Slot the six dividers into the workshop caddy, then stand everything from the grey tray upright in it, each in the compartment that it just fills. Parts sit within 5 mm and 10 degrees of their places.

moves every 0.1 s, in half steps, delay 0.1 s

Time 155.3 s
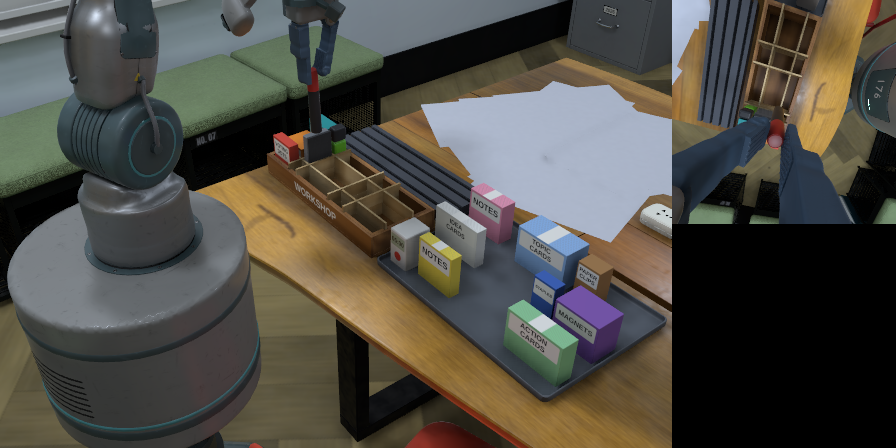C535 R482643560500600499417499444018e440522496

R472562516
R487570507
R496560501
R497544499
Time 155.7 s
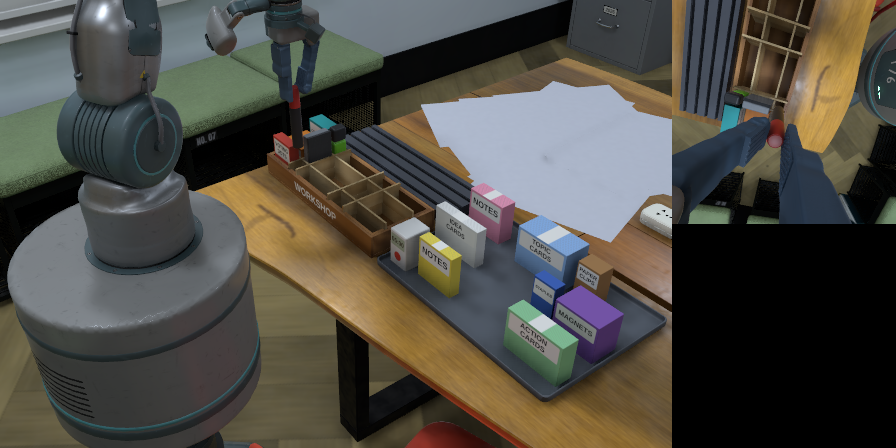C535 R474655564499600499417498444018e442525504

R499522498
hold
hold
hold
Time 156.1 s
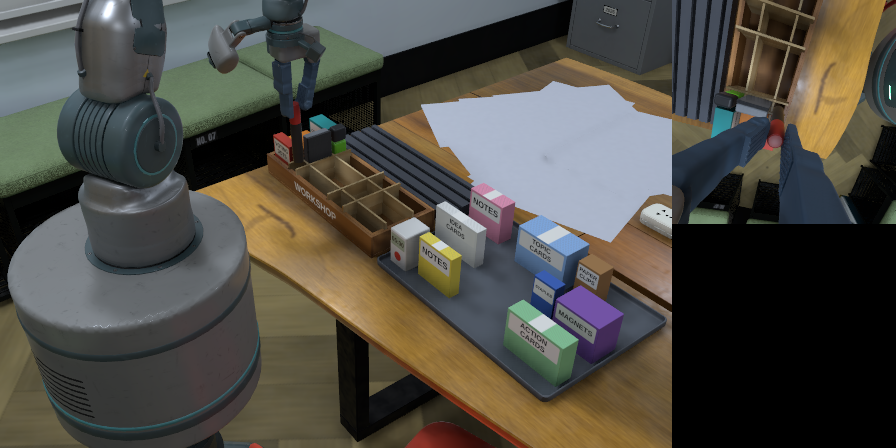C535 R474661565498600499417498444018e444526508

hold
hold
R501498497
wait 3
R499500496
R496502495
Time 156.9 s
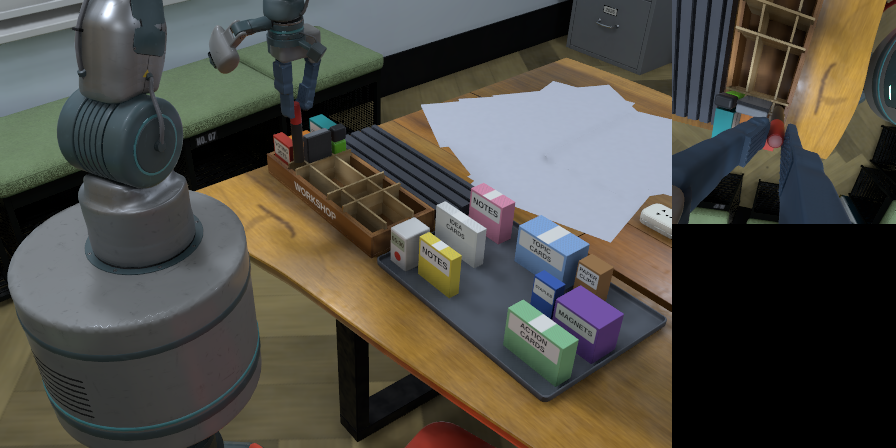C535 R475661564498600499417498444018e444527508

R496506495
R497508497
R499510498
R502510499
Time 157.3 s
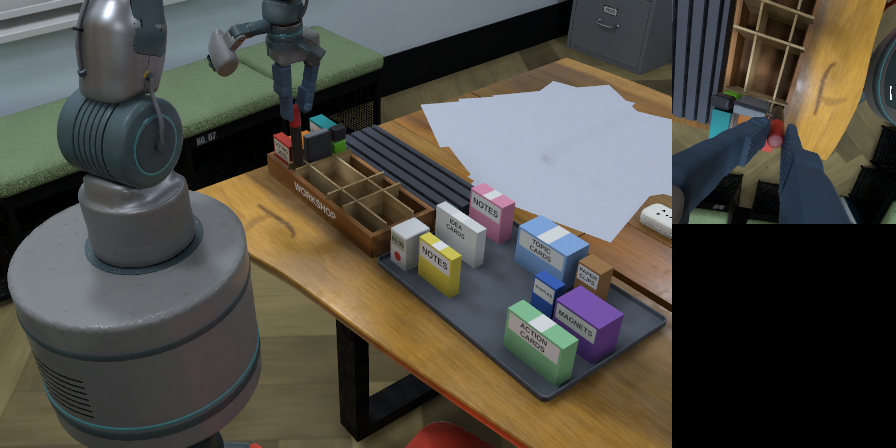C535 R474663564498600499417498444018e445527509

R502510499
R502510499
R500510500
R499510498
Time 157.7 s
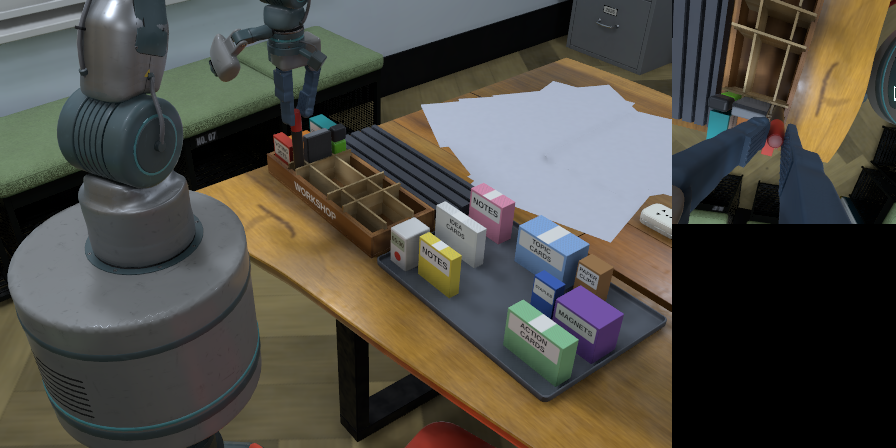C535 R475665564498600499417498444018e446528511

R497508499
R497508497
R499508498
R499510498
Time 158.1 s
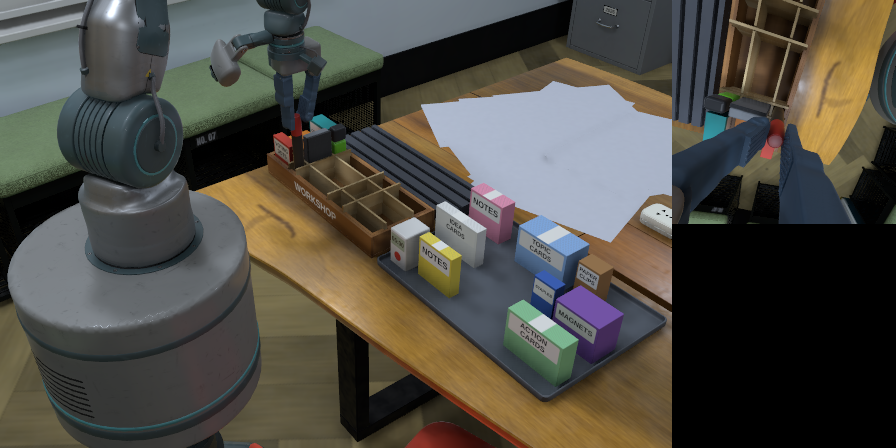C535 R474668564498600499417498444018e447529513

R500508500
R499508498
R499508498
R499510498
